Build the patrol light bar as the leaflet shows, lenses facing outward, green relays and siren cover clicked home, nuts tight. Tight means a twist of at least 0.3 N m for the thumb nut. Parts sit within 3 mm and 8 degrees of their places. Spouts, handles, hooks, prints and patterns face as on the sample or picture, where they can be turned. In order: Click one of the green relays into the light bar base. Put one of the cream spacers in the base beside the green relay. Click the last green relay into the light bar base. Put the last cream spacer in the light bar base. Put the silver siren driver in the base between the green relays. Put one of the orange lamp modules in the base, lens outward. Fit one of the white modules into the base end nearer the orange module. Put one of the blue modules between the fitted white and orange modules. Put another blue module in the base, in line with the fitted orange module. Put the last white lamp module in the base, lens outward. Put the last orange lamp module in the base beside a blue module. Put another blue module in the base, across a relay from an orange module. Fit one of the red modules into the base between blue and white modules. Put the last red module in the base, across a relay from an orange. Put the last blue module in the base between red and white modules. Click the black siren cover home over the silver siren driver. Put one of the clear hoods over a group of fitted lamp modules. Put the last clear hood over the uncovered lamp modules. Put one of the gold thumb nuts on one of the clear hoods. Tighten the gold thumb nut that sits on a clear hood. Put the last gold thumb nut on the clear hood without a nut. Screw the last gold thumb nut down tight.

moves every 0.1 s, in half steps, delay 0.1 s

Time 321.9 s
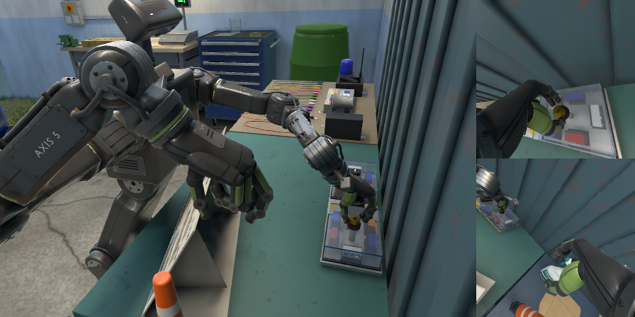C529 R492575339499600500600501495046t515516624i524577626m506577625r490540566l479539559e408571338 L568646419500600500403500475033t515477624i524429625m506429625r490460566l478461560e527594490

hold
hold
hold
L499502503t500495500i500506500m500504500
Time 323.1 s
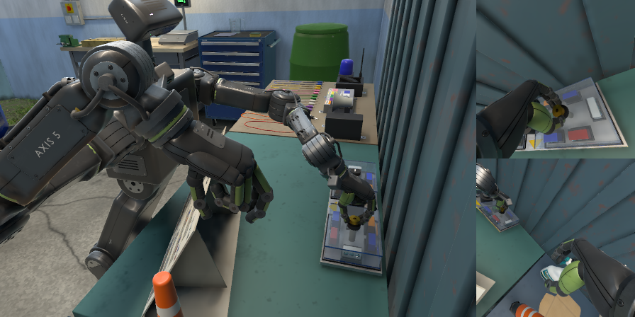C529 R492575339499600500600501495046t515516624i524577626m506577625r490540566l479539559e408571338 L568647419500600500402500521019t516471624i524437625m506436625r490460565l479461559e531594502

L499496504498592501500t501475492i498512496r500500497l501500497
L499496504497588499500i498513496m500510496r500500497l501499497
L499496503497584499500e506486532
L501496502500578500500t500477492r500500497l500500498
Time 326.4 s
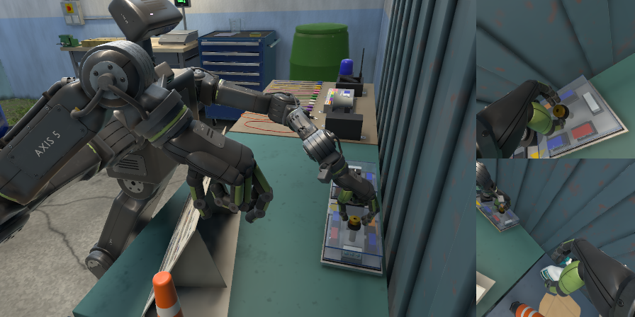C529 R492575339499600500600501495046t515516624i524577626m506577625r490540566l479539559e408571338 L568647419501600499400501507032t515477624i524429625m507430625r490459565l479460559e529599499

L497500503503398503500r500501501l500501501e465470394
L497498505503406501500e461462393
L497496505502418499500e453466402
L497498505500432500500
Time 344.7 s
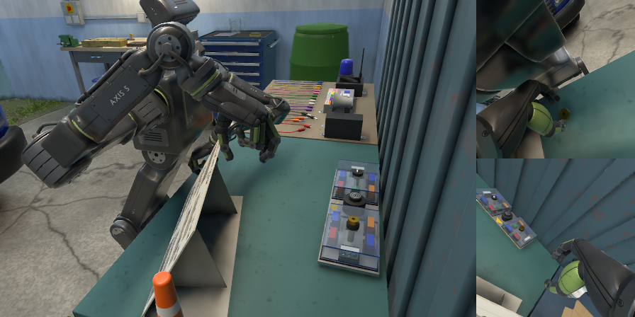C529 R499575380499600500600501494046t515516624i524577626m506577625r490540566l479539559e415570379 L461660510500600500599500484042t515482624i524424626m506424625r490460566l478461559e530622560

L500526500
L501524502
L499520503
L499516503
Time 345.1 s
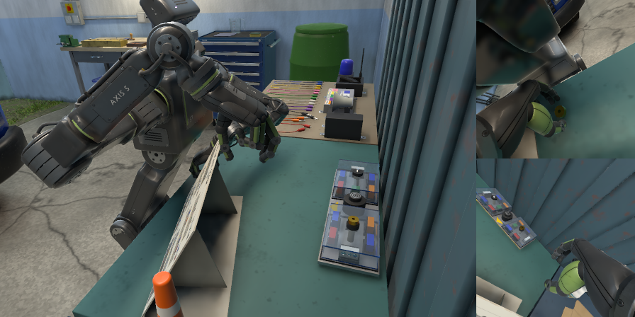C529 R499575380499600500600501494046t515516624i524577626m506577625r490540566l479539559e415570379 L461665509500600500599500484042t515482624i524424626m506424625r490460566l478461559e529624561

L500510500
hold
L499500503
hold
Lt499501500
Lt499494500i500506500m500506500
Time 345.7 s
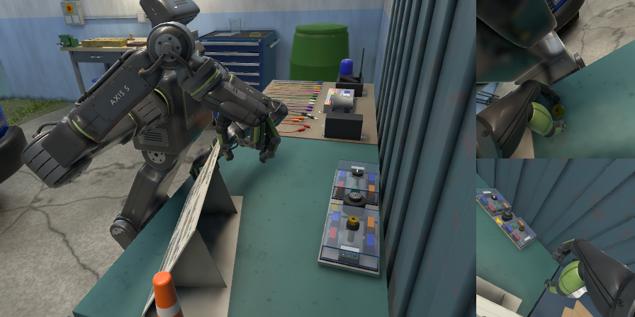C529 R499575380499600500600501494046t515516624i524577626m506577625r490540566l479539559e415570379 L461667509500600500599500484042t515482624i524424625m506424625r490460566l478461559e529624562

Lt500488500i500512500m500512500
L499498503t500488500i500512500m500512500
Lt500497500i500503500m500501500
Lt501492498i499504499m500503499r500500499l501500499
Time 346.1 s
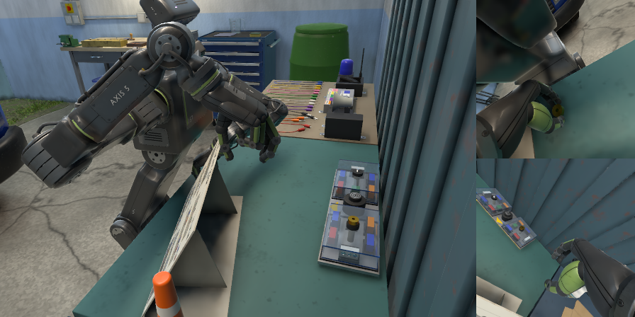C529 R499575380499600500600501494046t515516624i524577626m506577625r490540566l479539559e415570379 L461667509500600500599500484023t515473625i524435626m506435625r490460566l478461559e529624562

Lt501485495i499507497m500507497r500500497l501500497
Lt502480494i499511497m500511497
Lt501485496i499509498m500508498r500500497
Lm499508497r500500497l501499497
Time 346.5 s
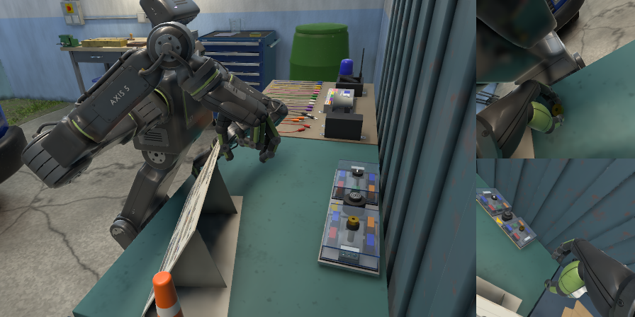C529 R499575380499600500600501494046t515516624i524577626m506577625r490540566l479539559e415570379 L461667509500600500599500484019t516470624i524436625m507436625r490460563l479461557e529624562

hold
Lt501484495r500500497
Lr500499497l500500498
hold
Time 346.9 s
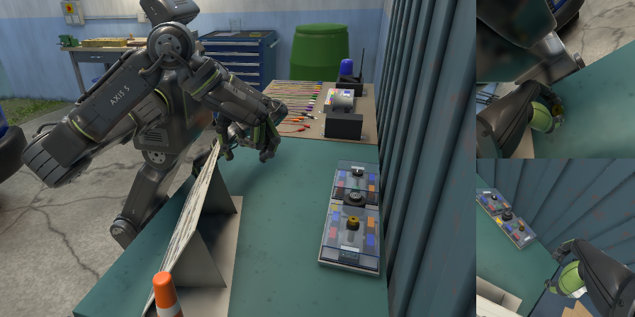C529 R499575380499600500600501494046t515516624i524577626m506577625r490540566l479539559e415570379 L461667509500600500599500484019t515470624i524436625m506436625r490460560l479460554e529624562

Lt501483495r500499497l500499498
Lm500508497
Li498509497r500499498l500499499
Lt501483494l500499499
hold
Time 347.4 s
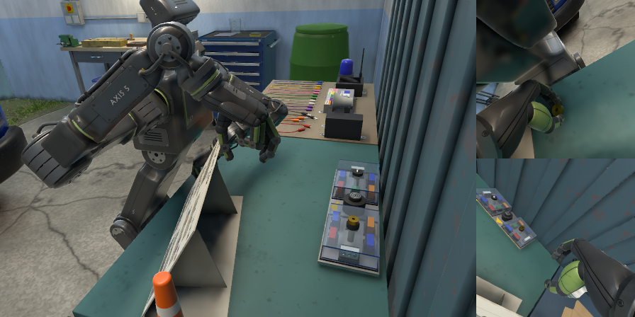C529 R499575380499600500600501494046t515516624i524577626m506577625r490540566l479539559e415570379 L461667509500600500599500484019t515470624i523436625m506436625r490458556l479459551e529624562

Li499509497r499499499
hold
hold
L504480501498494501500
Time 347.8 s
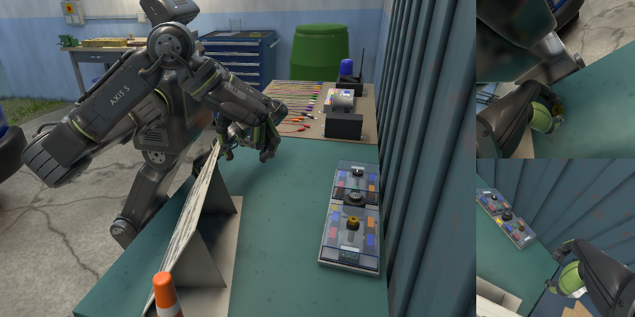C529 R499575380499600500600501494046t515516624i524577626m506577625r490540566l479539559e415570379 L461667509500600500599500484018t515470624i524436625m506436625r490457556l478458551e529624562

L512462498498486501500
L532454496500470500500
L551452494500452500500
L561460492500444500500
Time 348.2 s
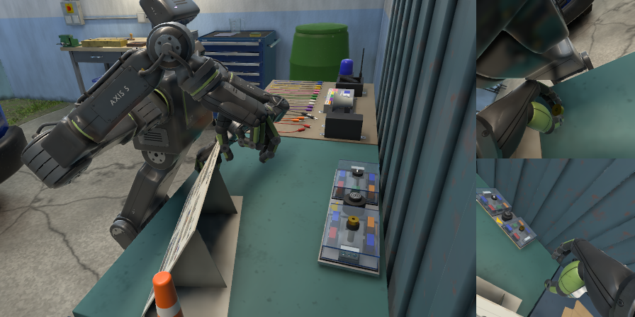C529 R499575380499600500600501494046t515516624i524577626m506577625r490540566l479539559e415570379 L468657508500600500600500507018t515470624i524436625m506436625r490457556l478458551e531619570

L561470492500442500500
L562478490500440500500
L564482489500440500500
L562486490500440500500
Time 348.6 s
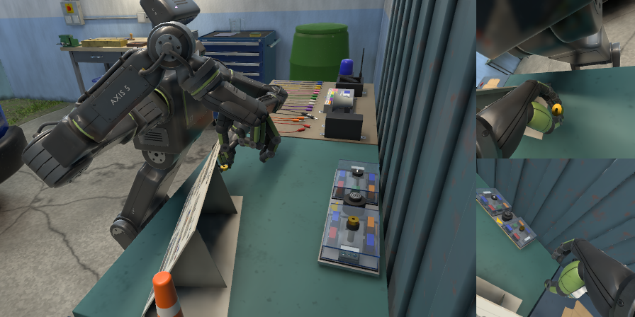C529 R499575380499600500600501494046t515516624i524577626m506577625r490540566l479539559e415570379 L482652505499600500586501550018t515470624i524436625m506436625r490457556l478458551e530614585

L562490490499440498500
L562490490499440498500
L562490490500442500500
L564490489500442500500
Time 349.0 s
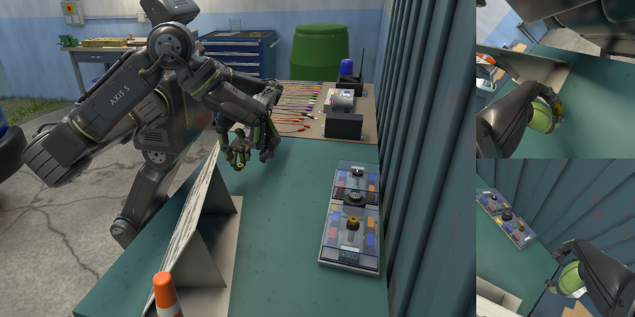C529 R499575380499600500600501494046t515516624i524577626m506577625r490540566l479539559e415570379 L496650502499600500555500583018t515470624i524436625m506436625r490457556l478458551e527611594

L565490491499440498500
L563488492499440498500
L562488490500440500500
L562490490500440500500
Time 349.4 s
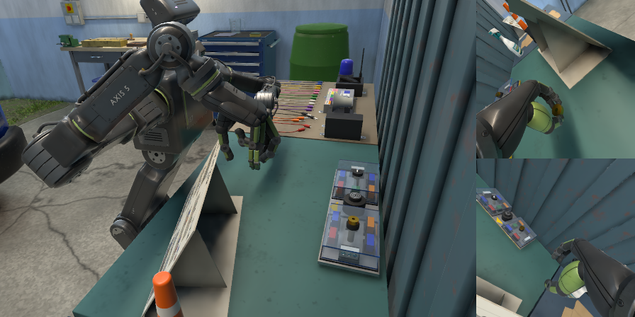C529 R499575380499600500600501494046t515516624i524577626m506577625r490540566l479539559e415570379 L511648500499600500512500599018t515470624i524436625m506436625r490457556l478458551e526610598

L562490490500440500500
L562490490500440500500
L564488489499440498500e509506482
L562488490499440498500e512504473
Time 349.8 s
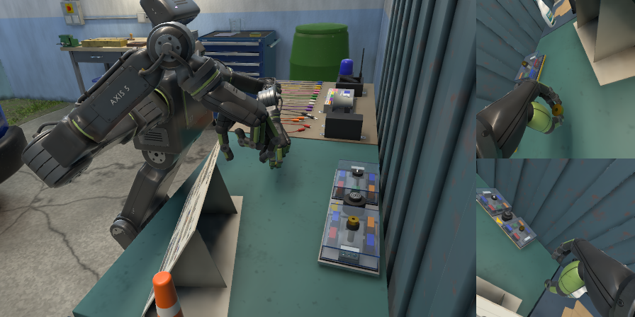C529 R499575380499600500600501494046t515516624i524577626m506577625r490540566l479539559e415570379 L525646497499600500467500594018t515470624i524436625m506436625r490457556l478458551e527612595

L562488490500440500500
L562490490500440500500
L564490489499440498500
L562488490499440498500
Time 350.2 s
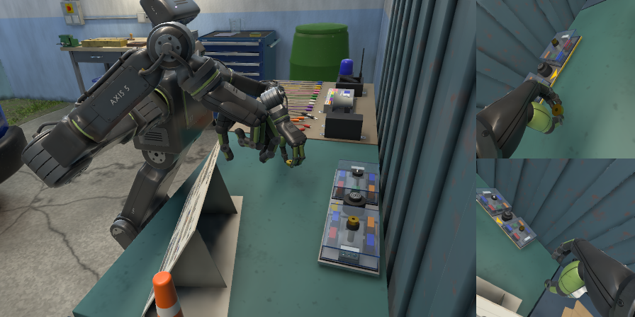C529 R499575380499600500600501494046t515516624i524577626m506577625r490540566l479539559e415570379 L540644494500600500428500570018t515470624i524436625m506436625r490457556l478458551e529614587

L562488490500440500500
L562488490500440500500
L562488490500440500500
L562490490500440500500e515494436
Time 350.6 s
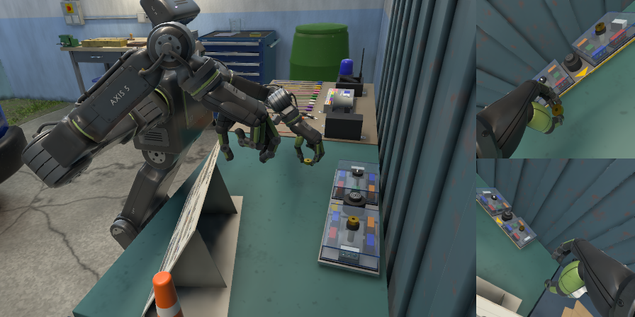C529 R499575380499600500600501494046t515516624i524577626m506577625r490540566l479539559e415570379 L554642491499600499405500530018t515470624i524436625m506436625r490457556l478458551e533615574

L564490489500440500500e514490434
L562488490500440500500e511490431
L562488490502440499500e508488428
L562490490502440499500e505484427
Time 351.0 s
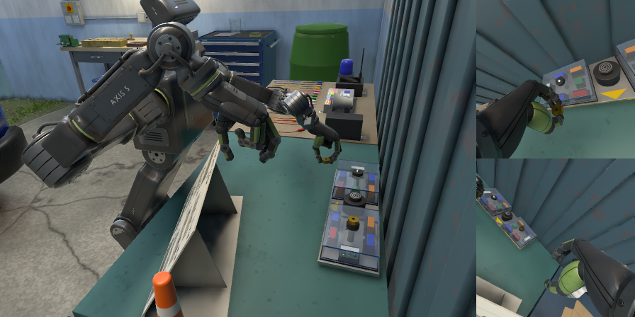C529 R499575380499600500600501494046t515516624i524577626m506577625r490540566l479539559e415570379 L568640488499600500401499484018t515470624i524436625m506436625r490457556l478458551e535613559

L562492490499442498500e508470430
L562496490499442498500e511448433
L562496490500442500500e510434429
L556498492500446500500e501442426
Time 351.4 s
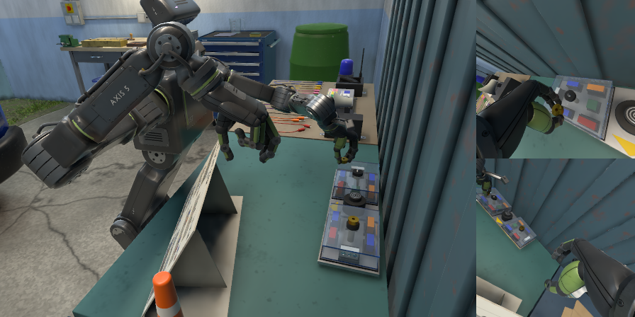C529 R499575380499600500600501494046t515516624i524577626m506577625r490540566l479539559e415570379 L582640485499600500418499442018t515470624i524436625m506436625r490457556l478458551e537602544

L547504495500454500500t502483495m501509496e491460427
L533508498499468498500e486482439
L519512500499480498500e486494458
L507510502500490500500
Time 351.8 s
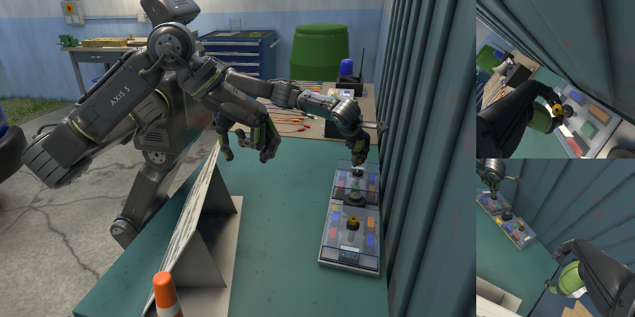C529 R499575380499600500600501494046t515516624i524577626m506577625r490540566l479539559e415570379 L590642484500600500436499423019t515470624i524437625m507436625r490457556l478458551e535597532

hold
L499498504
hold
hold
hold
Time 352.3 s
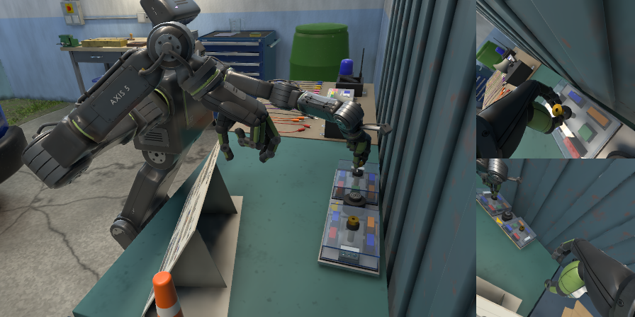C529 R499575380499600500600501494046t515516624i524577626m506577625r490540566l479539559e415570379 L591642484500600500437500422019t515470624i524437625m507436625r490457556l478458551e534597531

L499500503
L497504505
L497508505
L497510505
L499508503
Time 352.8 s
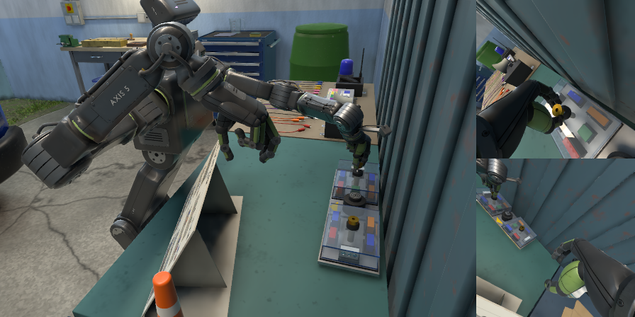C529 R499575380499600500600501494046t515516624i524577626m506577625r490540566l479539559e415570379 L591644484500600500437500422019t515470624i524437625m507436625r490457556l478458551e534598531

L499508503
L497508503
L497508503
L497504503
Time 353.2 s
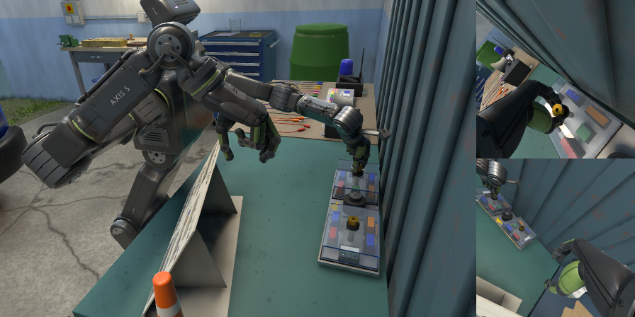C529 R499575380499600500600501494046t515516624i524577626m506577625r490540566l479539559e415570379 L591646484500600500437500422019t515471624i524437625m507436624r490457556l478458551e534599531

L497496503
hold
hold
hold
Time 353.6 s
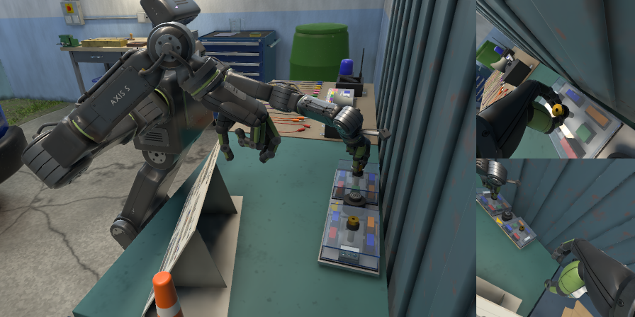C529 R499575380499600500600501494046t515516624i524577626m506577625r490540566l479539559e415570379 L591646484500600500437500422019t515471624i524437625m507436624r490457556l478458551e534599531

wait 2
L497498503500522500500
L497498503499546498500t503482494i498509497m499508497
L499496503497570499500
L499496503498590501500
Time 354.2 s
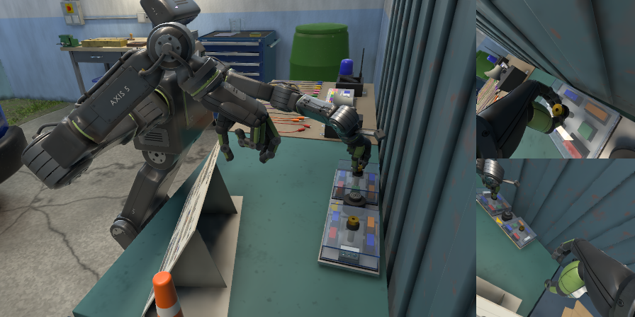C529 R499575380499600500600501494046t515516624i524577626m506577625r490540566l479539559e415570379 L591646484500600500421500439019t517470624i524436625m506436624r490457556l478458551e537602542

L499496503500600500500e515504596
L497496503499600498500t500483495
L496496501497600499500
L496496501498598501500e501492571
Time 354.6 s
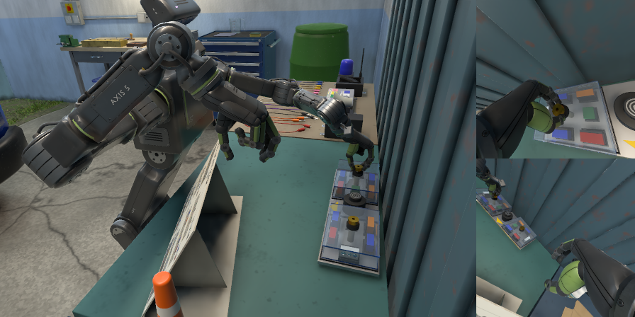C529 R499575380499600500600501494046t515516624i524577626m506577625r490540566l479539559e414570379 L591646484500600500400500510019t518470624i524436625m506436624r490457556l478458551e539603562

L496496501498594501500
L496496501497590499500e501484535
L496496501497586499500t499484495
L498494501498582501500
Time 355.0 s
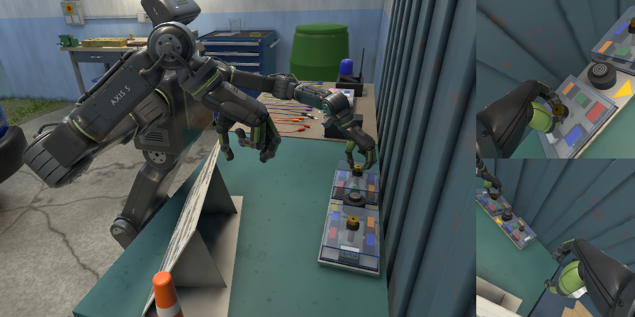C529 R499575380499600500600501494046t515516624i524577626m506577625r490540566l479539559e414571379 L591646485500600500431500572019t517470624i524436625m506436625r490457556l478458551e539600571

L498494501498580501500
L498494501497580499500
L499494503497580499500
L499494503499574498500
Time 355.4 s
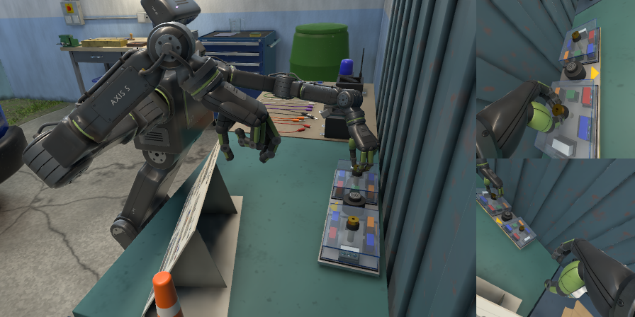C529 R499575380499600500600501494046t515516624i524577626m506577625r490540566l479539559e414571379 L591647484500600500484500599019t516470624i524436625m506436625r490457556l478458551e539600563

L498496501499568498500
L496494501499558498500
L496494501499534498500
L497494503500512500500t499483494
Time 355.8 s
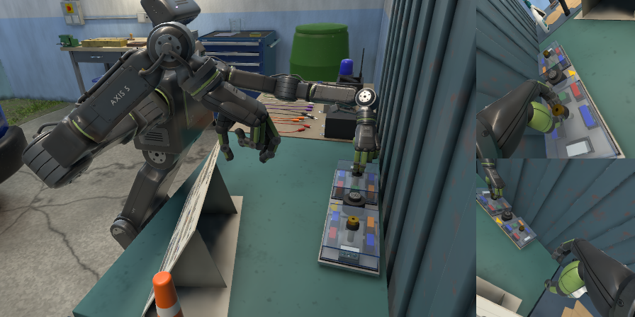C529 R499575380499600500600501494046t515516624i524577626m506577625r490540566l479539559e414571379 L591646484500600500530500595019t516471624i524437625m506436625r490457556l478458551e539596548

L497494503
hold
hold
L497494503499500498500t499487496i499506498m500506497
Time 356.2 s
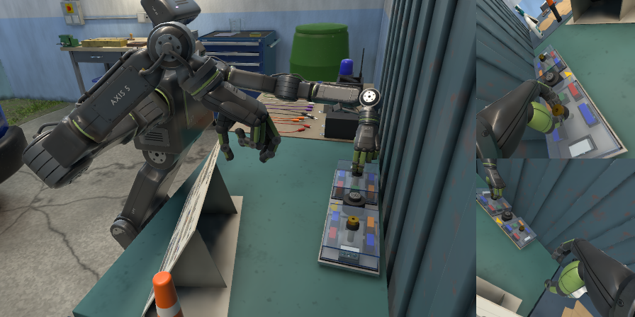C529 R499575380499600500600501494046t515516624i524577626m506577625r490540566l479539559e414571379 L591646484499600500532500595019t516471624i524437625m506436625r490457556l478458551e539595547

L497494503501496497500t500495499i500502499m500502499
L497492503501478497500t500501500i500499500m500499500
L497494503500456500500t500503500i500497500m500497500
L497494505500436500500t500504500i500495500m500495500e501516578
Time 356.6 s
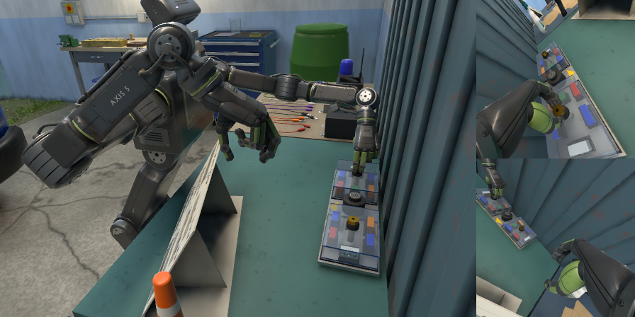C529 R499575380499600500600501494046t515516624i524577626m506577625r490540566l479539559e414571379 L591646484501600500516499599023t515473624i524435625m506435625r490457556l478458551e540599556

L497498505500424500500m500496500
L497500503498420501500m500497500r500501502l500501501
L496500499498420501500r501503503l501503503
L497498499498420501500t500501500i500499500r500502506l500502505
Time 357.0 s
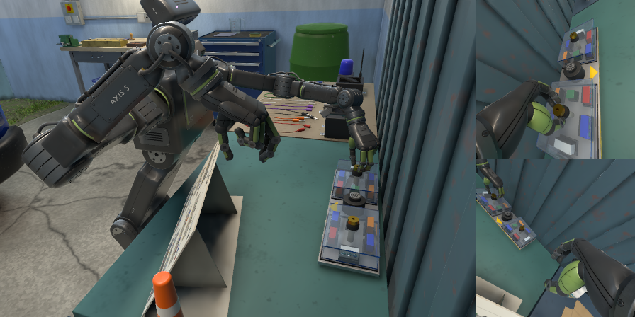C529 R499575380499600500600501494046t515516624i524577626m506577625r490540566l479539559e414571379 L590646485501600501458500591030t515476624i524431625m506431625r490459558l478460552e539599570

L498498501498418501500r500501504l500501503
L499498503498416501500r500500503l500500502
L499498503498412501500r500500502l500499503
L501500502501404502500m500499500r500500502
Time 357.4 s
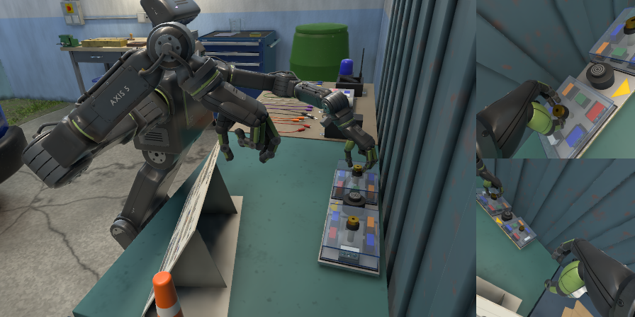C529 R499575380499600500600501494046t515516624i524577626m506577625r490540566l479539559e415571379 L590646484501600500412501548031t515476624i524430625m506430625r490460562l478461556e539600568

L501500502500398500500r500500502
L501498502500396500500r500500502l501500501
L501498502500396500500r500500502
L499500503501396502500r500500502
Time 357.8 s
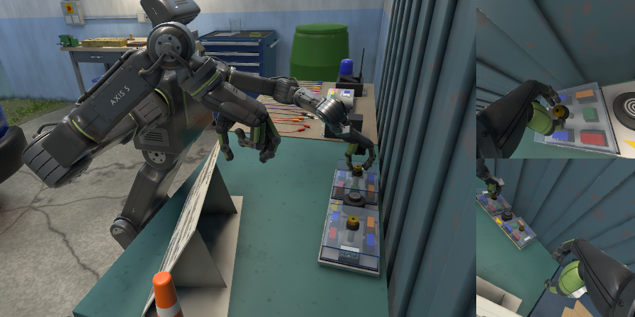C529 R499575380499600500600501494046t515516624i524577626m506577625r490540566l479539559e415571379 L591646484501600500404501473031t515476624i524430625m506429625r490460565l479460558e539601551

L497500503501398502500l500501501e479484385
L497500503501408502500
L497498503501430502500
L495498504500466500500
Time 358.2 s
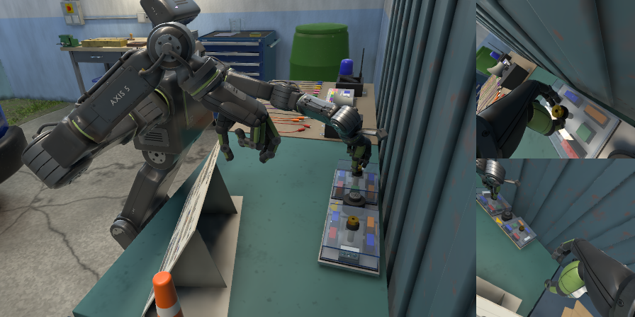C529 R499575380499600500600501494046t515516624i524577626m506577625r490540566l479539559e415570379 L591646484500600500441500419032t515476624i524430625m506429625r490460566l478461559e533598529

hold
L498500507500500500500
hold
hold
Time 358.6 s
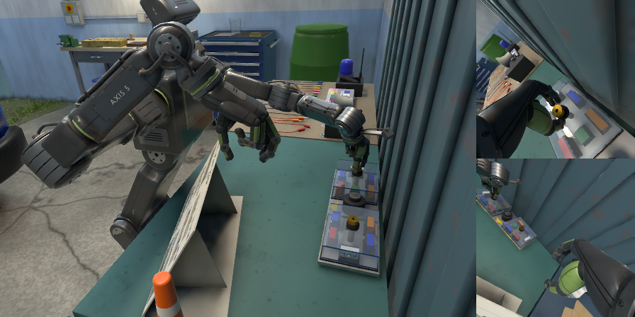C529 R499575381499600500600501494046t515516624i524577626m506577625r490540566l479539559e415570379 L591646484501600500444501417032t515476624i524430625m506429625r490460566l478461559e533597528

L496498501t500496500i500503500m500504500e501488497
L496496501
L497494503500502500500t500496500i500504500
L497498503500506500500t500496500i500503500m500504500
